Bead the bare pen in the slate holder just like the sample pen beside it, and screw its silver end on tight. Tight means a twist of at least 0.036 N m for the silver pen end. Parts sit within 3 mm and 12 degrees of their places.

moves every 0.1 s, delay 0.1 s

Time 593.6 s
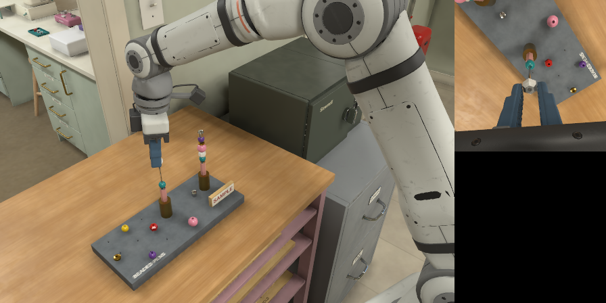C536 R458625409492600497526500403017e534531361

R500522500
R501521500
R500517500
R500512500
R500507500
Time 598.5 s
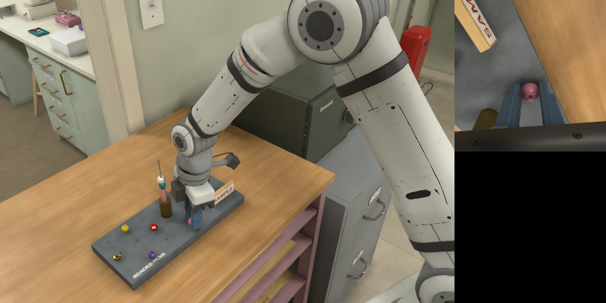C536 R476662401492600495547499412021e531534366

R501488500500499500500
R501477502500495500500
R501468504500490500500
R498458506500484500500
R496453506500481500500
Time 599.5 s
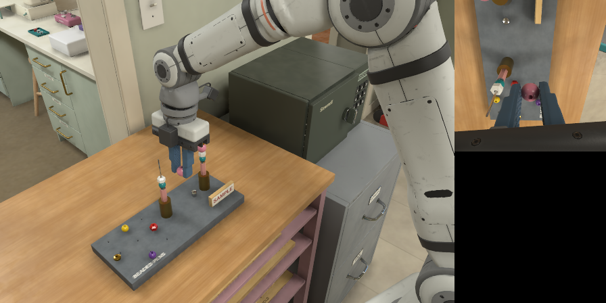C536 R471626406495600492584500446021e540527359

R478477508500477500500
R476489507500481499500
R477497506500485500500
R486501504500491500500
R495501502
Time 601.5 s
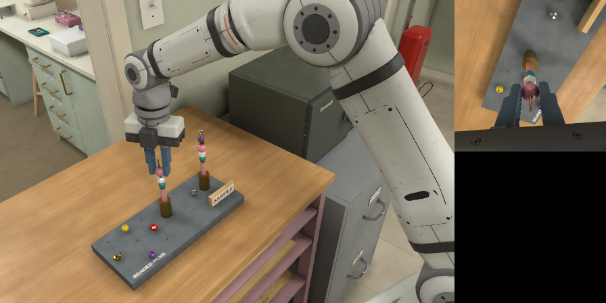C536 R460632409499600491598499479021e529535365

R500502500
R500501500
hold
hold
hold
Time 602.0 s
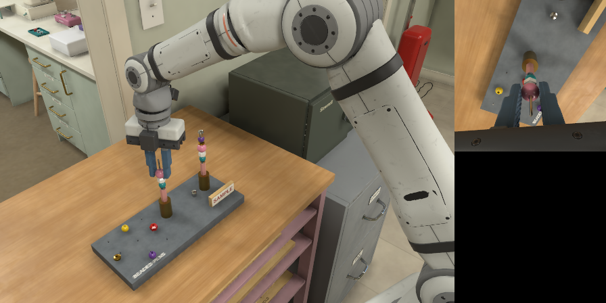C536 R460633410499600491598499479021e529535365

R500500499500500500510
R500500499500500500506
hold
hold
hold
hold
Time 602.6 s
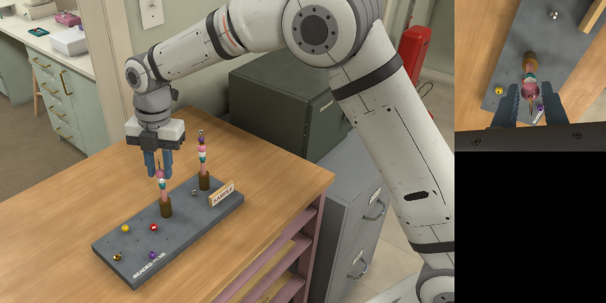C536 R460633409499600491598499479027e529535365

hold
hold
R500494501
R500490500
R499487492
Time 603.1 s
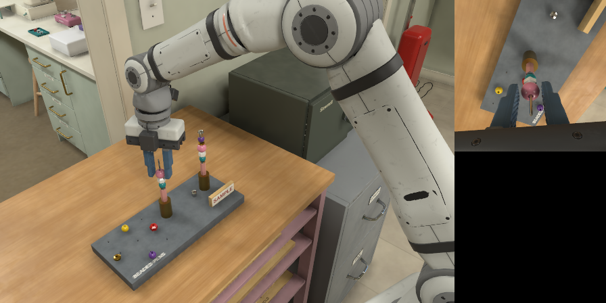C536 R460633409499600491598499479027e529535365

R497490482501499501500
R492498472
R487509466502499500494
R481521462502500499500
R478530462502500499500
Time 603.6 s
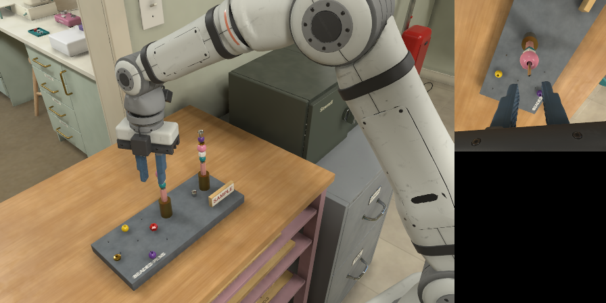C536 R457631400498600493598501480023e530532360

R476535465502500499500
R475537469503501500500
R475536474503501500500
R477532478502501500500
R480526484
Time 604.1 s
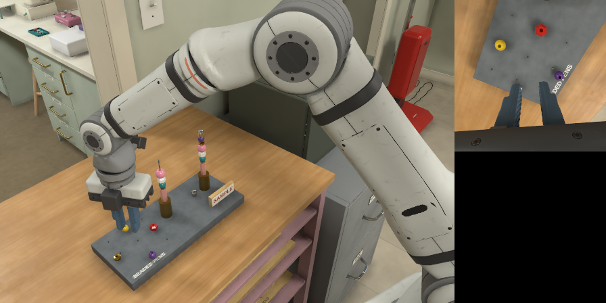C536 R445648382500600498598500480021e518539354

R484519489501500500500
R491511495
hold
hold
hold
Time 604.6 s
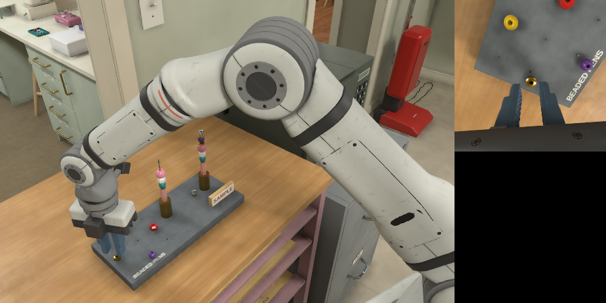C536 R438657377500600499598500479021e510545353

hold
R501506500
R501511501
R501514501
R500511500
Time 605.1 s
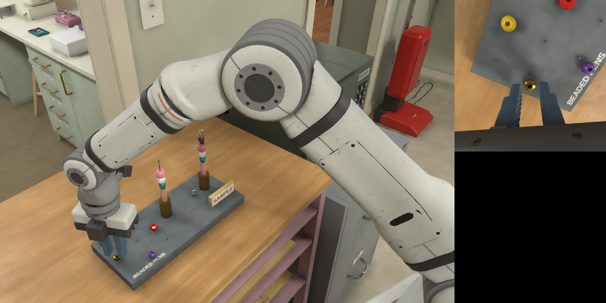C536 R438659378500600499598500479021e510546353

R501507499
R500504499
hold
hold
R500499500501500500490
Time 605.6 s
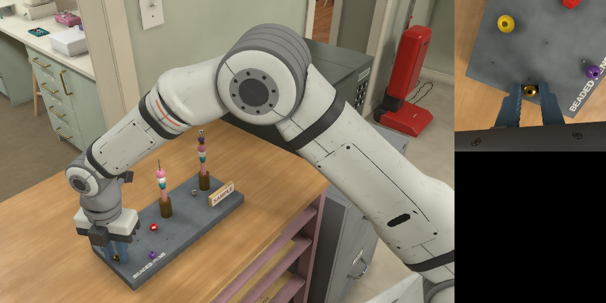C536 R438662378500600499598500479021e508547354

hold
R500500500
hold
hold
hold
hold
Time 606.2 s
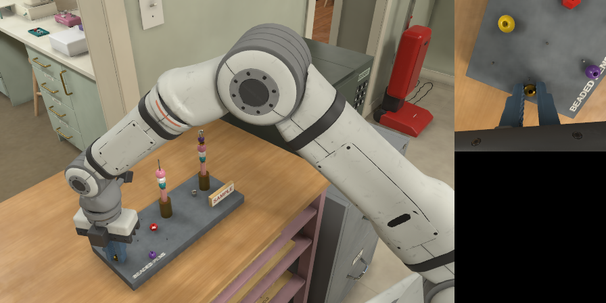C536 R438662378500600500598500479014e508547353

hold
R500495500
R501489501
R505480504500497500500
R510473508499494500500
R514466513499490500500
R517463516499488499500
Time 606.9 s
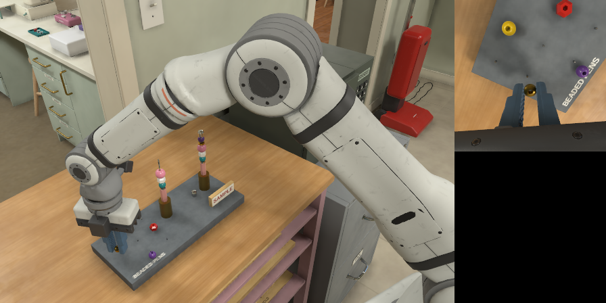C536 R440655379500600500599500483014e512543353

R519460520500485499500
R520458522500484499500
R522458525500483500500
R522460526500483500500
R520463527500483499500
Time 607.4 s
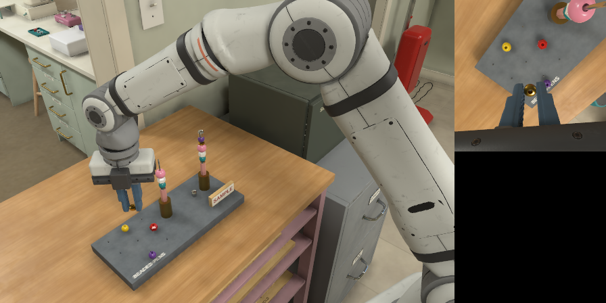C536 R450635390500600499600500509014e525534355

R518467527500483499500
R516475528500484499500
R513481528500485500500
R509491525501487500500
R505497522501490500500
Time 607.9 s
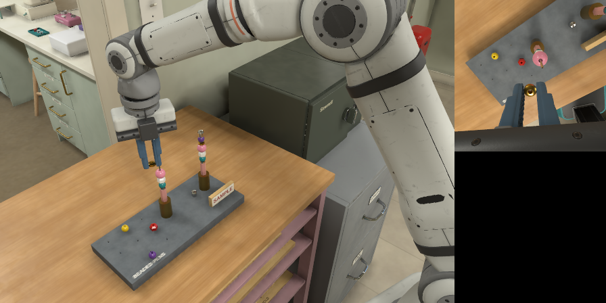C536 R458620404501600499593500538014e533530358

R503501513
R501500505500498500500
hold
hold
R500503499
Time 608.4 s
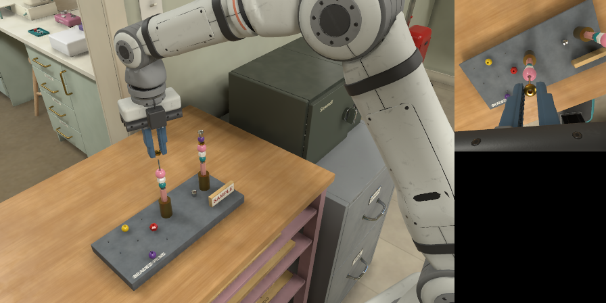C536 R460619410501600499588500547014e533531361

R500506499
R500509499
R499510499
R499511500
R500511500
